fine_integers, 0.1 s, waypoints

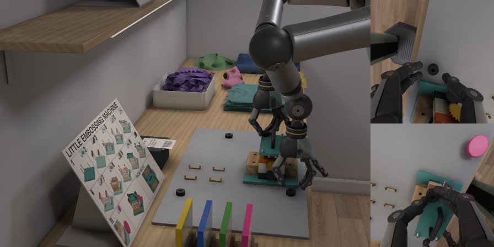R 412 -57 131, -1 -1 -100, -92 -39 1, 18, tips 0 -17 144, 23 12 145, 0 19 147, -23 78 145. L 318 134 53, 1 0 -100, 97 23 0, 40, tips 0 30 145, 23 -28 147, 0 -28 147, -23 -103 129. Base. Camera 337 1568 765, 19 -92 -35, -98 -21 -1
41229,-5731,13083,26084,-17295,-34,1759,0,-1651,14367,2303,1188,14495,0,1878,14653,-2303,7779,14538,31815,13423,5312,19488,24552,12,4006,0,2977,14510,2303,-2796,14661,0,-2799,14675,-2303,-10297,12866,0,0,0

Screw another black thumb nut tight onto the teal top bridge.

41327,-5707,13117,25421,-18301,8,276,0,733,13154,2303,-408,13726,0,-624,13608,-2303,7769,14545,31780,13416,5320,19618,24409,40,4019,0,3017,14500,2303,-2833,14697,0,-2819,14625,-2303,-10238,12898,60,75,5
